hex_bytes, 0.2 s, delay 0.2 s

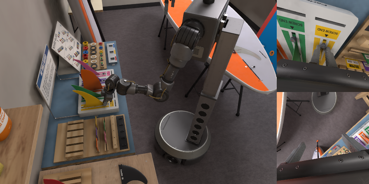R 198 598 1318, 0 100 0, -46 0 -89, 110. L -245 1060 894, -35 93 -6, 17 0 -99, 16. Base. Camera 1105, -1 73 68, 100 1 0

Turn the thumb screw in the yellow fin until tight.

8008008008008008000007737D0834800800800DBE7FD800803
